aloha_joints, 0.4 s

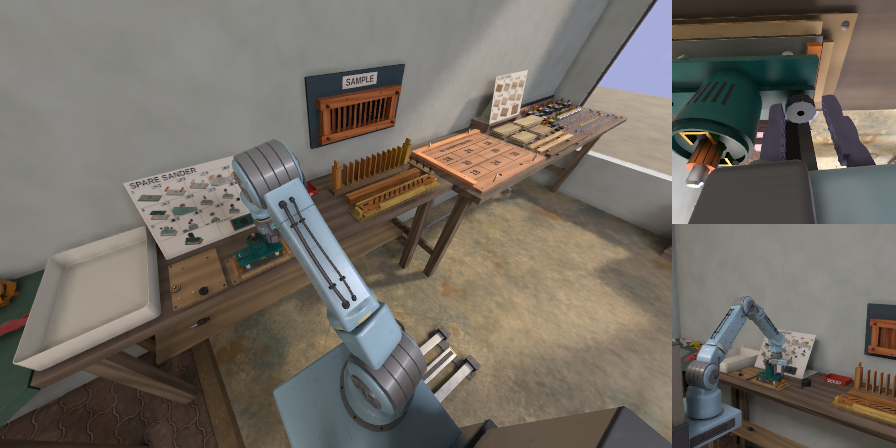R joints -13 44 -11 94 -2 51 -28, 609 51 70, -1 0 -100, 19 -98 0, 34. Torso joints 527. Base. Camera 10 141 686, 61 -38 -70, -53 -85 0
[-0.221, 0.762, -0.193, 1.647, -0.040, 0.887, -0.491, 0.48, 0.527, 0.000, 0.000, 0.000]

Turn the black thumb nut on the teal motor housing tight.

[-0.029, 0.733, 0.076, 1.696, -0.302, 0.840, -1.237, 0.48, 0.527, 0.000, 0.000, 0.000]
